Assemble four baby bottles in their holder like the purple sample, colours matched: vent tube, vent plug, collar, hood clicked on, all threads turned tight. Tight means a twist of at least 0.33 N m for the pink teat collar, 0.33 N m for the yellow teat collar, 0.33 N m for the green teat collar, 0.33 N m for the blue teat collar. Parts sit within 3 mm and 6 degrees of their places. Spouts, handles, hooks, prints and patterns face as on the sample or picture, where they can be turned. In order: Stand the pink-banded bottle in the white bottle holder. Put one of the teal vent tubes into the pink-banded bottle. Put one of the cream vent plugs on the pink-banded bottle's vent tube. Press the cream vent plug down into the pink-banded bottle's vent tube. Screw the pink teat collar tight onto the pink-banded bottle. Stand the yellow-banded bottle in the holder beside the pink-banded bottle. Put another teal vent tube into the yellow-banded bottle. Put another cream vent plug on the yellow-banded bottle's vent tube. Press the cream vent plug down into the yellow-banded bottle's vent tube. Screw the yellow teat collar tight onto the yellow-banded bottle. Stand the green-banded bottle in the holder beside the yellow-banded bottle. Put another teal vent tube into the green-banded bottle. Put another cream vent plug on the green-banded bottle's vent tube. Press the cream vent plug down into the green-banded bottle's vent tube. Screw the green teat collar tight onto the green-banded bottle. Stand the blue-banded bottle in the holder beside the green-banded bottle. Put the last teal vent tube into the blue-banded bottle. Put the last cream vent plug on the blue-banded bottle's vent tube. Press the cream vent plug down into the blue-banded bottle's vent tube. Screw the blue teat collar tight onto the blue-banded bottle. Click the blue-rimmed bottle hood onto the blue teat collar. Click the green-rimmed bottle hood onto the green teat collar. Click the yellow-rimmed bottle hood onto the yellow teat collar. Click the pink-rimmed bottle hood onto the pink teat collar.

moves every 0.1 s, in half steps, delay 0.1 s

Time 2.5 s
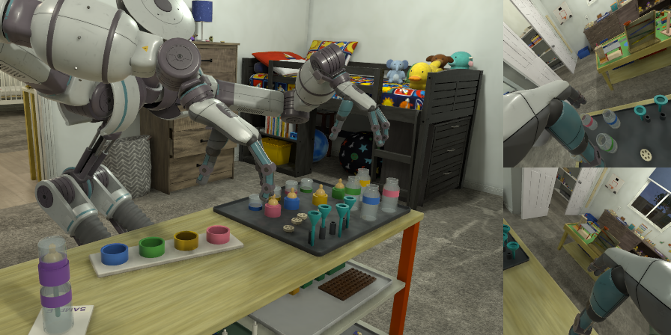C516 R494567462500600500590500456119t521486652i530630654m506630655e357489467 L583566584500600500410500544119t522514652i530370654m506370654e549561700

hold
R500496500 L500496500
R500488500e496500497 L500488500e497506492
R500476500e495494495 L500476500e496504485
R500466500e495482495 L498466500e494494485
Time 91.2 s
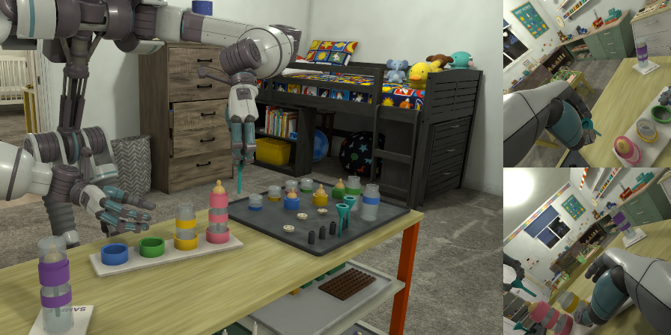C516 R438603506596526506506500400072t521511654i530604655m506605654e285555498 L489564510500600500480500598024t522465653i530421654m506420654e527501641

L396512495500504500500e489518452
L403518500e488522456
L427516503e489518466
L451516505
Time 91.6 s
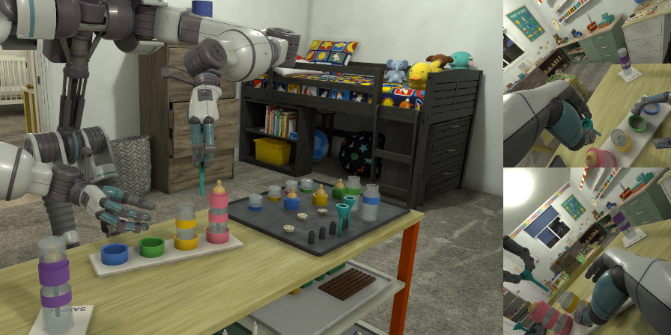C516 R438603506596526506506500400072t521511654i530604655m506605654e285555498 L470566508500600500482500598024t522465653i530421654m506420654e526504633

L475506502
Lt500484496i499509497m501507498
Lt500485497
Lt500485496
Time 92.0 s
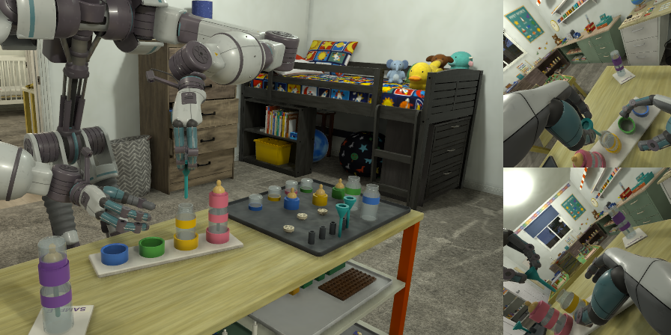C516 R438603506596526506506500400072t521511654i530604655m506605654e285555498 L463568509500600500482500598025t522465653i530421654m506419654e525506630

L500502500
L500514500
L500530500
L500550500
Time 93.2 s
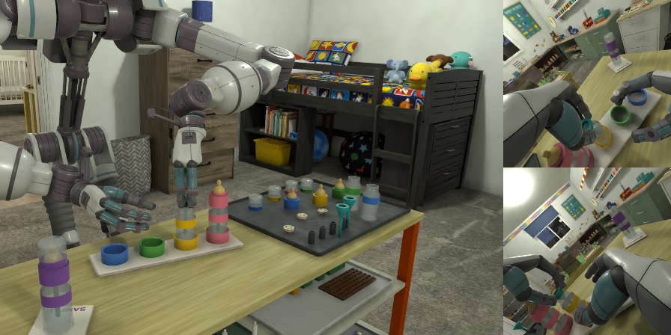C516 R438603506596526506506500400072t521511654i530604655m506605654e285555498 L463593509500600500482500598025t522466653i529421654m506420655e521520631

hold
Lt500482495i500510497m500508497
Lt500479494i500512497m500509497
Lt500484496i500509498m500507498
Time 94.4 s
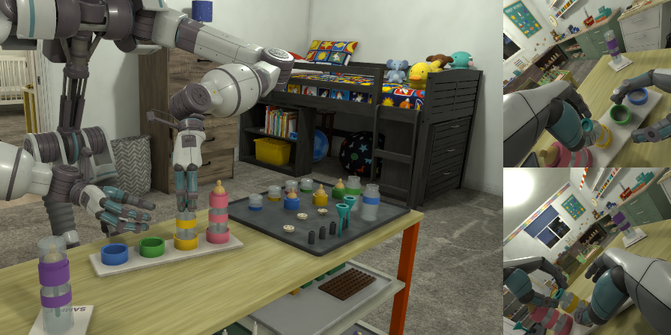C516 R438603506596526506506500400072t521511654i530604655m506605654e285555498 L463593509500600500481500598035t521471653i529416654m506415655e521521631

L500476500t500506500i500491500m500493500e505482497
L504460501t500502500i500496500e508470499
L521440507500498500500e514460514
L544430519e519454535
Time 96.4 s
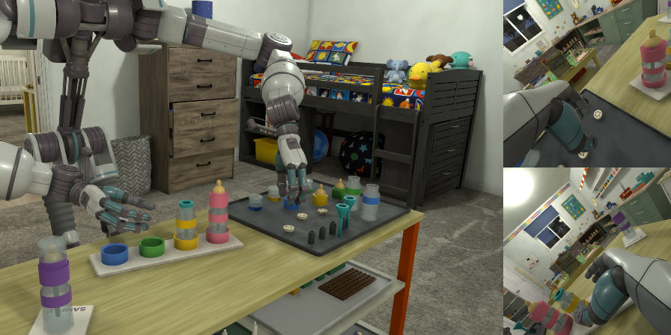C516 R438604506596526506506500400072t521511654i530604655m506605654e285554498 L534605556499600500464500593048t521476653i529408654m506407655e523508687

L552534542500496498500
L536524530e498496512
L518512513
L506504503
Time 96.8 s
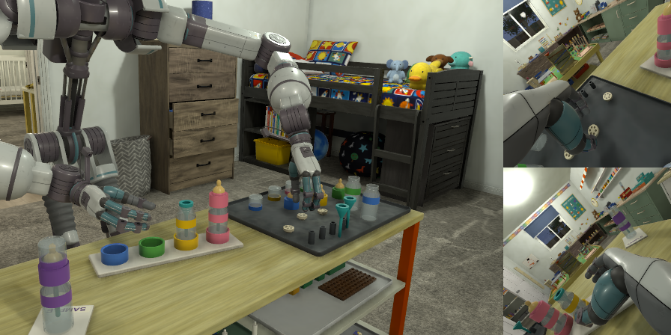C516 R438603506596526506506500400072t521511654i530604655m506605654e285555498 L543611562500600500463500593048t521476653i529408654m506407655e523508690

hold
hold
L498512500t500498500i500501500m500502499
L496526499t500497500
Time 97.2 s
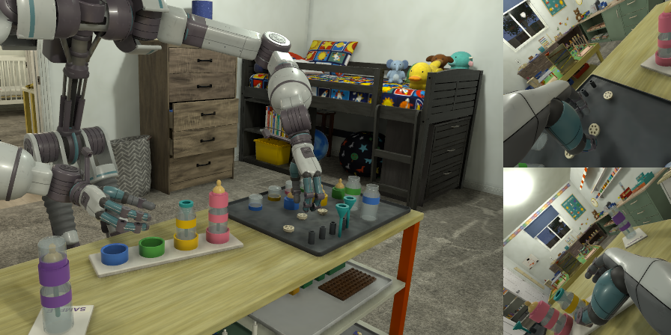C516 R438603506596526506506500400072t521511654i530604655m506605654e285555498 L543611562500600500463500593048t521476653i529408654m506407655e523508690

L496536499t501493499i500503500m500503499
L500538500t500499500i500502500m500501500
L502530500t500501500
L500520500
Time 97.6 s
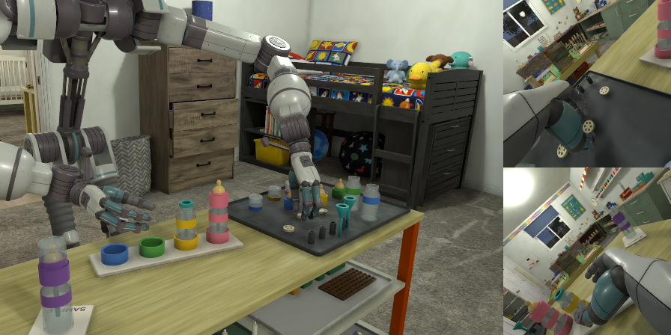C516 R438604506596526506506500400072t521511654i530604655m506605654e285555498 L543619562500600500463500593042t522473653i529410654m506410654e522512688

L500510500
hold
Li501499500
hold
Lt500499500i501501500m500501500
Lt500496500i500504500m500504500
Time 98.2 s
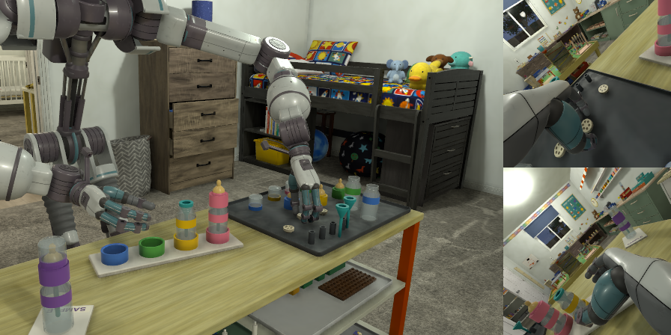C516 R438603506596526506506500400072t521511654i530604655m506605654e285555498 L543620562500600500463500593043t522474653i530410654m506410654e522513688

hold
Lt500496500i500504500m500504500
Lt500496500i500504500m500504500
Lt500496500m500504500
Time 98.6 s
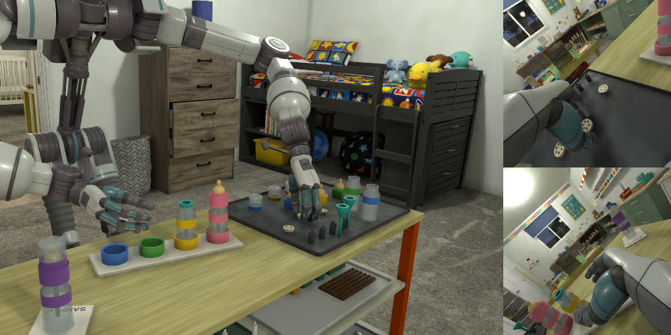C516 R438603506596526506506500400072t521511654i530604655m506605654e285555498 L542620562500600500463500593036t522471653i530414654m506414654e522513688

Lt500496500i500504500m500504500
Lt500495500i500504500m500504500
Li500504500m500504500
Lt500495500i500504500m500504500
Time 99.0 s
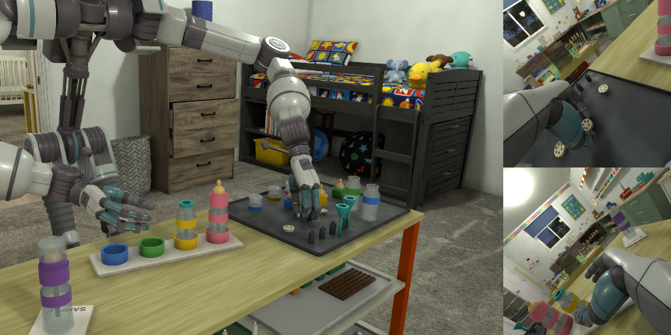C516 R438603506596526506506500400072t521511654i530604655m506605654e285555498 L542620562500600500463500593027t522467653i530419654m506420654e522513688

L500504500t500495500i500504500m500504500
Lt500499499i500504500m500501500
L500504500t500497499i499500500
Lt501489498i500504499m500503499
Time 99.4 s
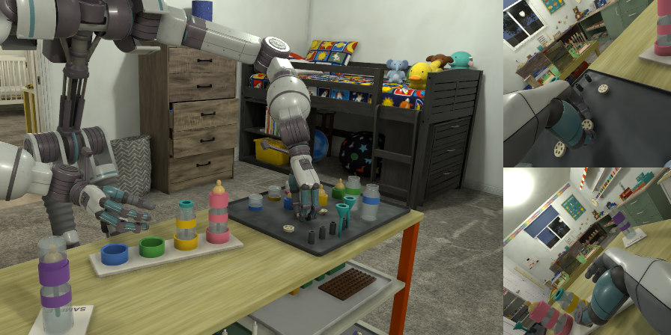C516 R438603506596526506506500400072t521511654i530604655m506605654e285555498 L542620562500600500463500593024t522467653i530422655m506422654e522513688

Lt502480495i500509497m500506498
Lt502474492i500514495m500508497
L500500500t502477493
L500486500t502477493i499514495m500509496
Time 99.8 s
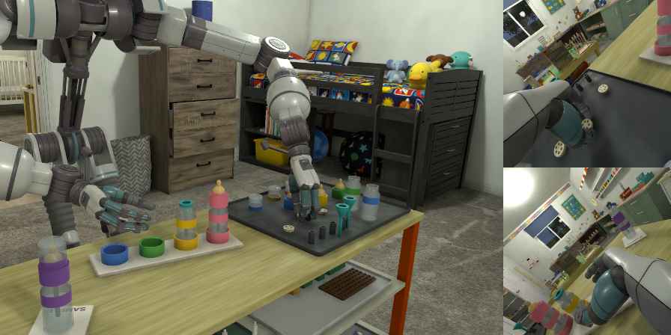C516 R438603506596526506506500400072t521511654i530604655m506605654e285555498 L542620562500600500463500593020t522463653i530423654m506422654e522513688

L496468497t501480494i499512496m500508497
L481442491500502500500t501484496i499509498m501507498e503472510
L458428486i499509497e503470510
L434426478500504500500i500511497e503476507
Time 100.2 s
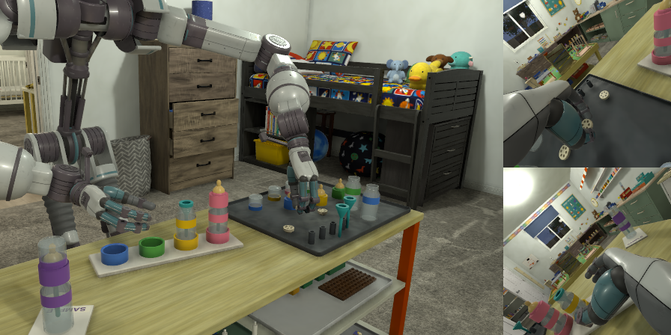C516 R438603506596526506506500400072t521511654i530604655m506605654e285554498 L538609560500600500464500593021t522463653i530422654m506422655e523508690

L415438473500506502500t501481494i500513496m500508497
L406444468500508500500t501478493i500514495m500509496
L402450465502508500500t501477492
L398456465502506500500t501477493e509500469
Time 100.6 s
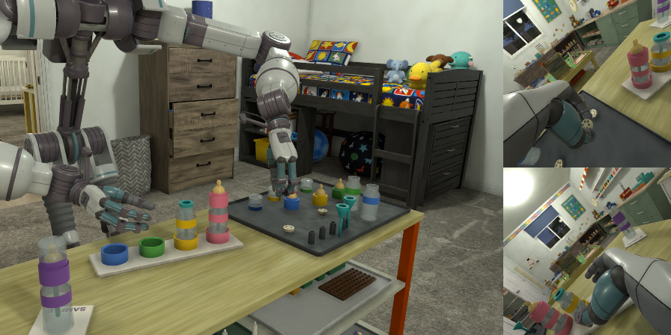C516 R438603506596526506506500400072t521511654i530604655m506605654e285555498 L519597554501600500468500595020t522463653i531423654m505422654e523507689

L398460465500506502500e509500463
L398462465500508502500e508504457
L396466463500508502500e508510447
L397466459500506500500e509512437
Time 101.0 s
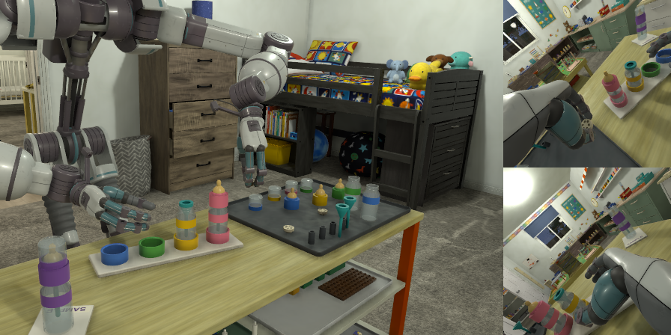C516 R438603506596526506506500400072t521511654i530604655m506605654e285555498 L500589548500600500472500596020t522463653i531423654m505422654e525508683

L399470455500506500500e509514426
L403472447500508500500e506516416
L406476438502508500500e504516404
L418486425502506502500t501480494i499511496m501508497e498518391
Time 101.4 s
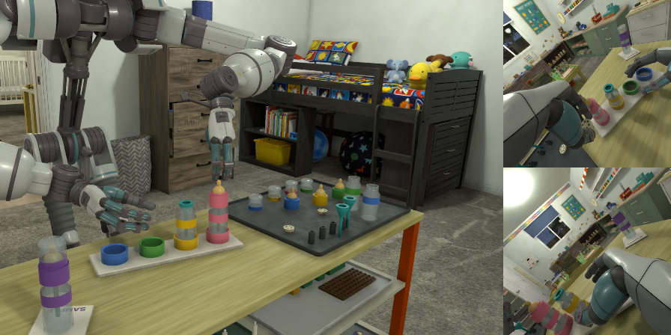C516 R438603506596526506506500400072t521511654i530604655m506605654e285555498 L479583537500600500477500597020t522463653i531423654m505422654e527510667

L432496411500506502500t501482495i499510497m501507497e492518386
L449506404500506500500t501484496i499509498e486518389
L463510406498506500500t501483495i499510497e483516398
L476510426t501480494i499512496m500508497
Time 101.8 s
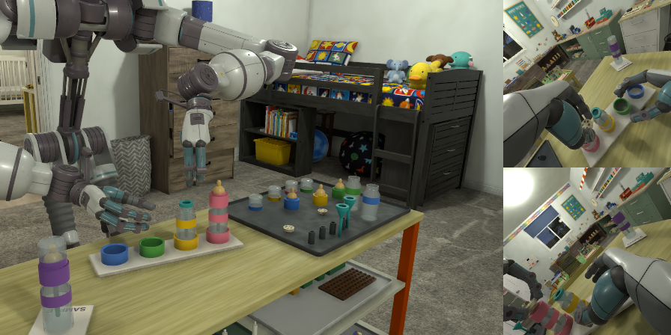C516 R438603506596526506506500400072t521511654i530604655m506605654e285555498 L465582519500600501481499598021t522463653i530423654m506422654e525514643

L487510452t501478493i499513495
L496502475t501477493i499514496m501509497
Lt501483495i500510497m501507497
Lt501484495i500509497
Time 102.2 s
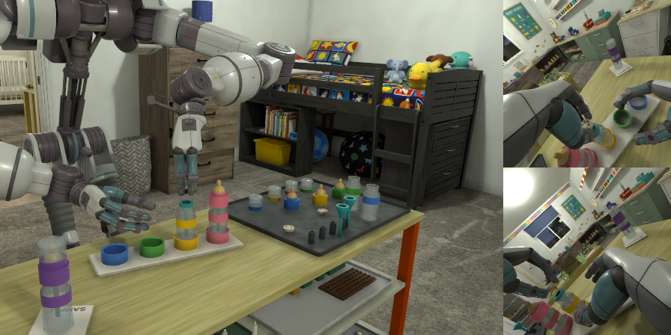C516 R438603506596526506506500400072t521511654i530604655m506605654e285555498 L463584509500600500482500598020t522463653i530423654m506422654e523516631

L500500500500500500500t501484496
L500500500
L500502500
L502510500
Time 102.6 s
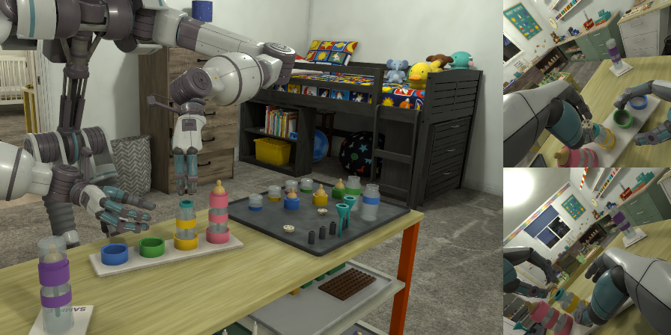C516 R438603506596526506506500400072t521511654i530604655m506605654e285555498 L463584509500600500482500598021t522464653i530423654m506422654e523517632

L502520500
L500524500
L500524498
L500522498
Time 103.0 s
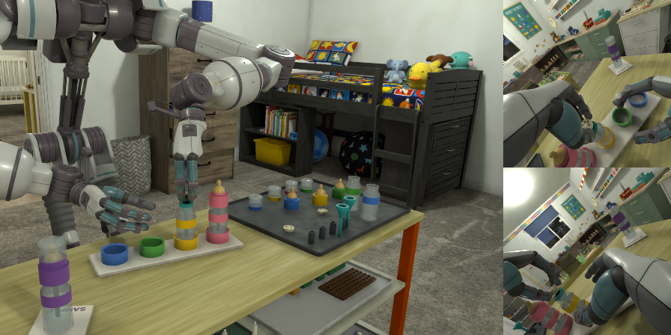C516 R438603506596526506506500400072t521511654i530604655m506605654e285555498 L463588509500600500482500598021t522464653i530423654m506422654e522519632

L500518500
L500510502
Lt501482495i499509497
Lt501479494i499511497
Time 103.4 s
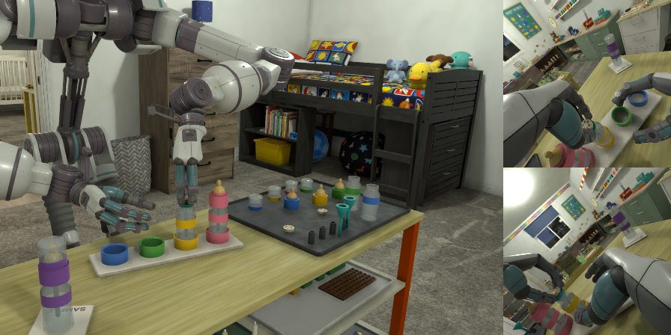C516 R438603506596526506506500400072t521511654i530604655m506605654e285555498 L463590509500600500482500598021t522464653i530423654m506423653e522520632

Lt501477493i499512496m500507498
L500500500500500500500t501476493i500513496m500508498
hold
hold
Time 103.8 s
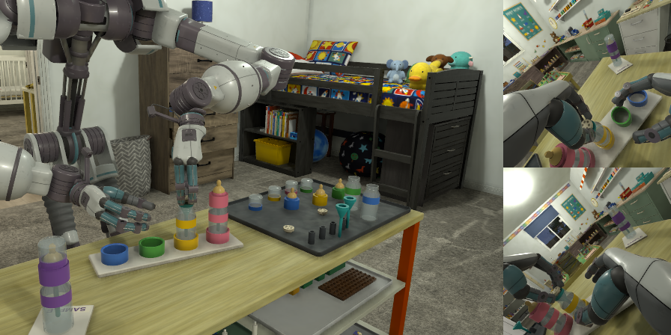C516 R438604506596526506506500400072t521511654i530604655m506605654e285555498 L463590509500600499482501598020t522463653i530423654m505423654e522521632

hold
L500500500
hold
hold
hold
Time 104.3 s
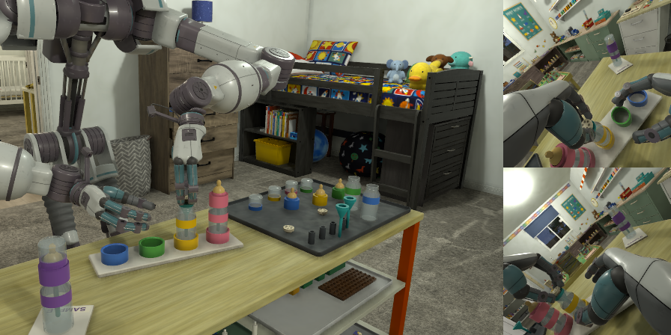C516 R438603506596526506506500400072t521511654i530604655m506605654e285555498 L463590509500600500482500598020t522463653i530423654m505422654e522521632

Lt501478493
L500504500t500489497i499506498m501504498
L502506500t500501500i500499500m500501500
L502506500502498500500m500499500
L500504500
L500504500500498500500t500499500i500499500m500498501
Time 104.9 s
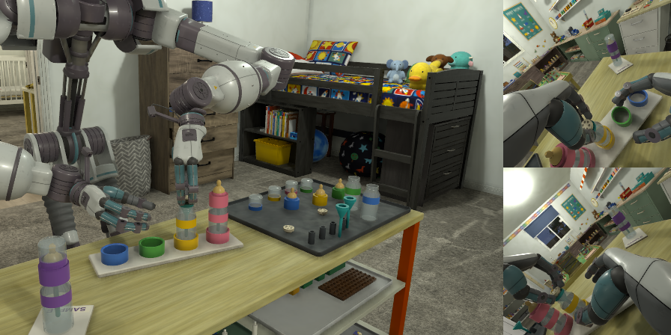C516 R438603506596526506506500400072t521511654i530604655m506605654e285555498 L463590509500600500482500598023t522466654i530422654m505423654e522521632

L500502500500498500500t500500499i500498500m500497501
L500500500t500504500i500494500m500492501
L500496500t500506499i500492500m500489501
L500488500i500494500m500490501
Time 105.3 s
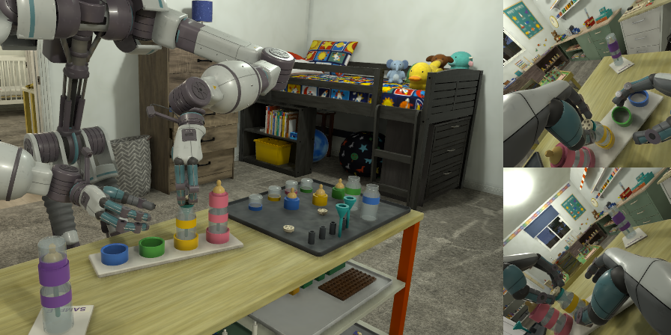C516 R438603506596526506506500400072t521511654i530604655m506605654e285555498 L463590509500600500481500598027t522467653i530420654m505420654e521521632

L500480500t500502500m500495500
L500474498i499500500m500501499
L503474494t500499500m500503499
L509482483t500499500m500503500
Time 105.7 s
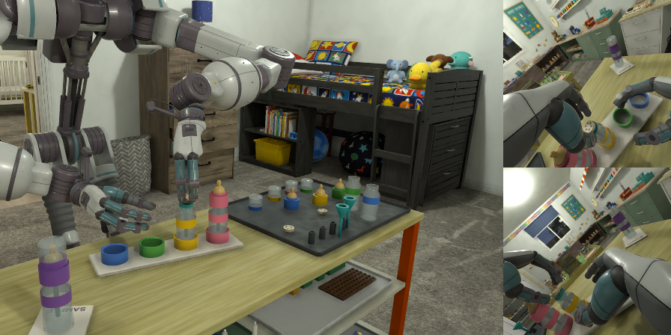C516 R438603506596526506506500400072t521511654i530604655m506605654e285555498 L463585509500600500481500598038t522471653i530414654m505412654e522519631

L514492472
L515500468e497492479
L514506472e497494481
L511514481e496502487
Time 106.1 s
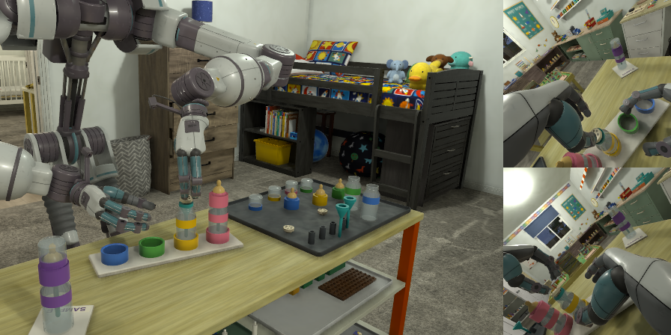C516 R438603506596526506506500400072t521511654i530604655m506605654e285555498 L465584504500600500481500598036t522471653i530414654m505414654e522517628

L505522491
L502522498
L500520500
L500526502
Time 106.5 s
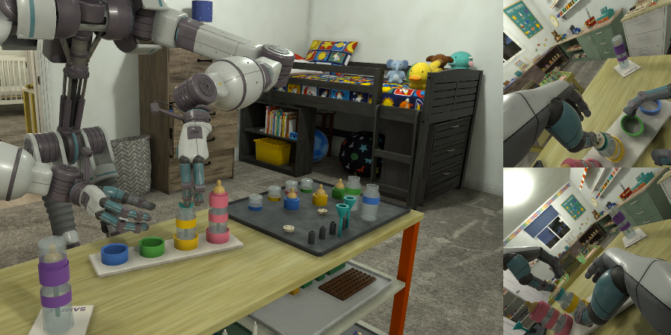C516 R438603506596526506506500400072t521511654i530604655m506605654e285555498 L467587501500600500481500598035t522469653i530414654m505414654e521518627

L500532502
Lt500503501
hold
Lt501504501
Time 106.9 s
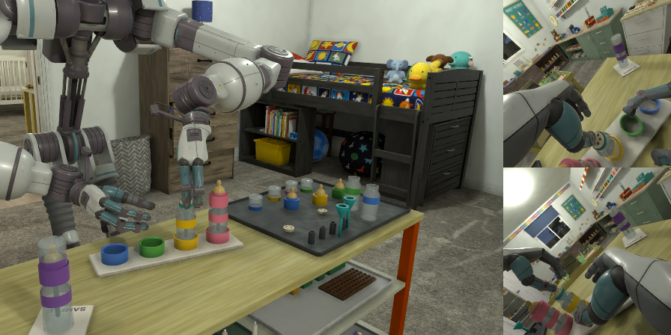C516 R438603506596526506506500400072t521511654i530604655m506605654e285555498 L467588501500600501481499598033t521468652i530414654m505414654e520519626

L502524502t501504502
R505500497 L502522502t501508502i500497500m500497500
R516504498 L502506502t501512502i500493500m500494500
R528508500 L505488505t501518501i500490500m500491500
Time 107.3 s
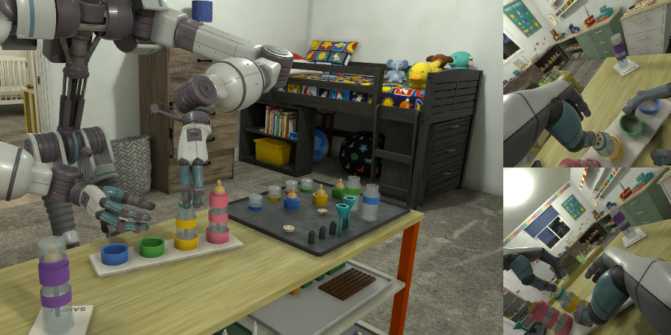C516 R438604506596526506506500400072t521511654i530604655m506605654e285555498 L467588501500600501481499598036t521469653i530413654m505413654e520519626

R540508502 L520460517496498499500t501522500i500489500m500489500e514474526
R544508504 L536434533496496499500t500510499i500493500e524456546
R546510507 L552438556498494500500t500500499e524458568
R546512507 L567462570500492500500t500495500e522470586
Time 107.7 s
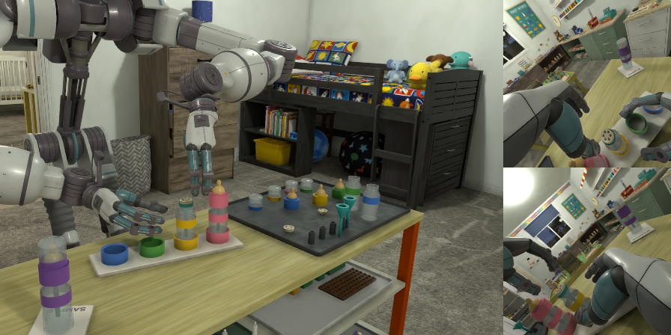C516 R448606507596526506507500400072t521511654i530604655m506605654e293561499 L473578508500600500478500598066t522488653i530401654m505401654e525512635

R546512505 L576484576500490500500e518478596
R544514504 L578500576502488500500e514484599
R536512501 L578512578502488500500e508490598
R528506502 L578516576500490500500e502490597
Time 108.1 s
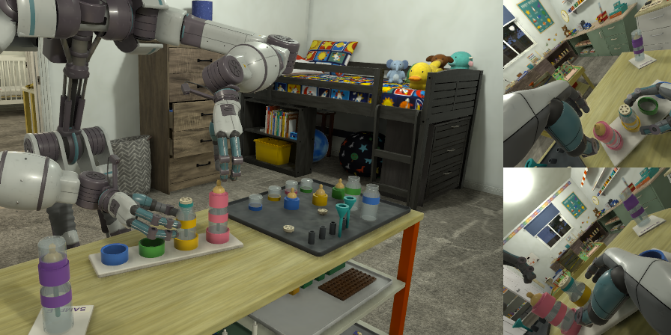C516 R457608507596526506506500400072t521511654i530604655m506605654e301567501 L490576524500600500470500596063t522484653i530401654m505400654e527509656

R518508503 L576524578500490500500e498494595
R516504502 L576524576502490500500e495492590
R510504501 L574528575502490500500e491492588
L576526574500488500500e488490585
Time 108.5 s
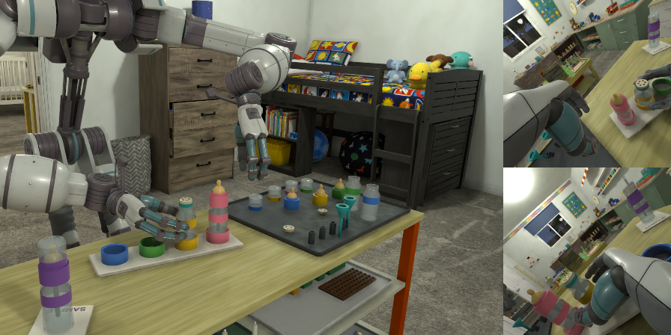C516 R461609508596526506506500400072t521511654i530604655m506605654e304568501 L506581541500600500464500593063t522484653i530401654m505400654e526507676

L576530576500488500500e486490581
L574528577500490500500
L574528577500490500500
L576526576500490500500
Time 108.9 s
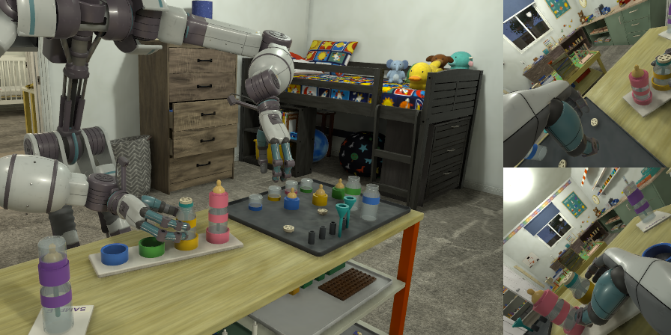C516 R461610508596526506506500400072t521511654i530604655m506605654e304569501 L520586555500600500457500590063t522484653i530401654m505400654e524506689

L576526576502490500500
L576526576502488500500e482482556
L576526576500488500500e480482554
L576526576500490498500e481484550
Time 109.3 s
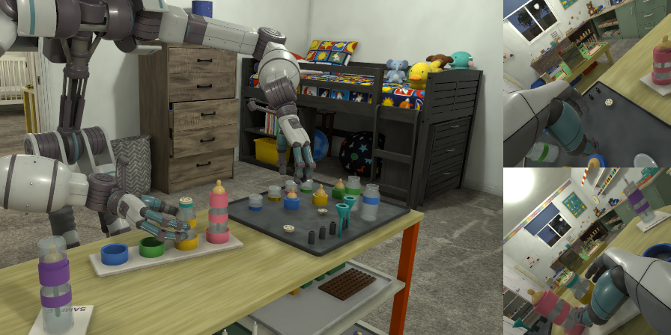C516 R461609508596526506506500400072t521511654i530604655m506605654e304568501 L538592573500600500449500586063t522484653i530401654m505400654e518502706

L574526575500490500500
L574526575500490500500
L572524571500490500500
L565524566500492500500
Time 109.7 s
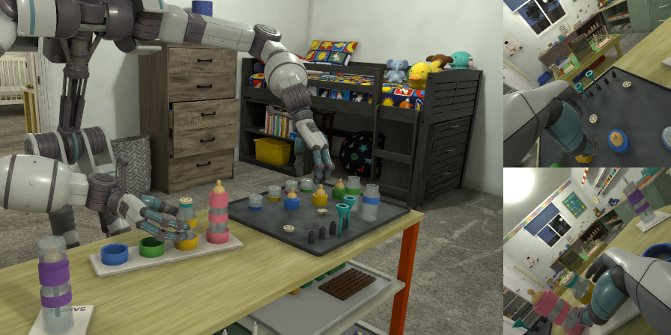C516 R461609508596526506506500400072t521511654i530604655m506605654e304569501 L554598589500600500443500582063t522484653i530401654m505400654e514500715

L549518550
L535512535
L518508517
hold
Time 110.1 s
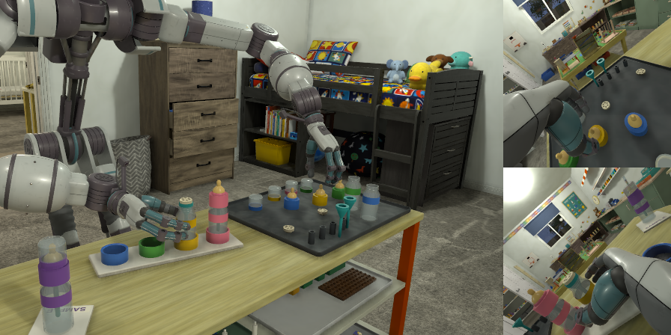C516 R461610508596526506506500400072t521511654i530604655m506605654e304569501 L561601597499600500442500581063t522484653i530401654m505400654e512499718

hold
hold
Rt500503500i500496500m500497500 L498518502
Rt500505500m500495500 L497538504
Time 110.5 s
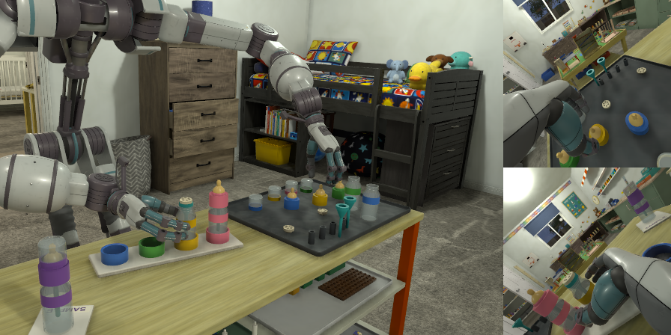C516 R461609508596526506506500400072t521512654i530603655m506604654e304569501 L561602597500600500442500581063t522484653i530401654m505400654e513500717

Rt500503500i500498500m500499500 L498562502e509516479
Rt501514499i499492500m500496500 L500572500
Rt500501500i500499500m500498500 L500564500
Rt500507500i500494500m500496500 L498546500
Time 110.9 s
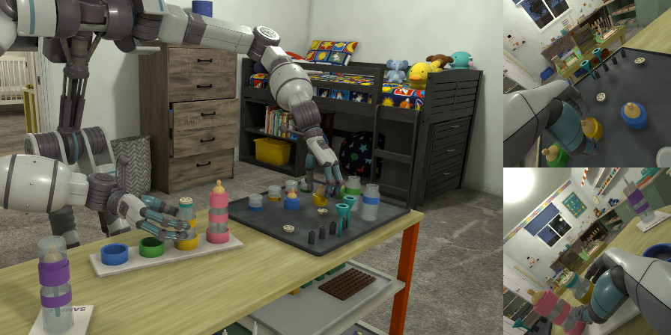C516 R461610508596526506506500400058t522520653i530597655m506601654e304569501 L561614597499600500442500581063t522484653i530401654m505400654e514502714

Rt499495500i500503500m500500501 L500520500500500498500
Rt500496500m500501500
Rm500501500
hold
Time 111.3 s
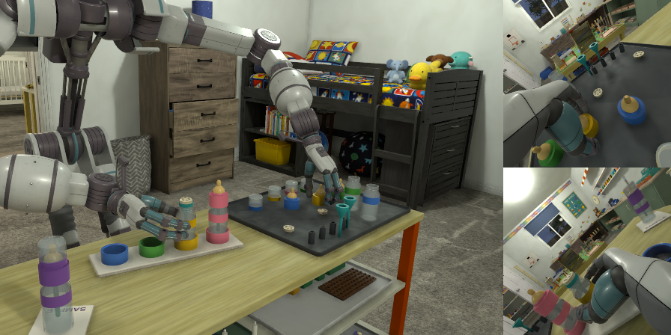C516 R461610508596526506506500400063t521516653i530599655m506600654e304568501 L561618597500600500442500581063t522484653i530401654m505400654e514505712

Lt499498500i500502500m500502500
Lt499495500i500505500m500505500
hold
Lt500496500i500505500m500505500
Lt500496500i500504500m500505500
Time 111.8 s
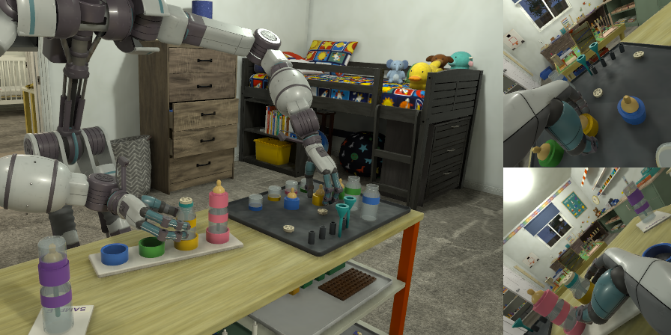C516 R461610508596526506506500400063t521516653i530599655m506600654e304569501 L561618597500600500442500581054t521480653i530405654m505405654e514505712

Lt500496500i500504500m500505500
Lt500496500i500504500m500505500
Lt500496500i500504500m500505500
Lt500495500i500504500m500505500
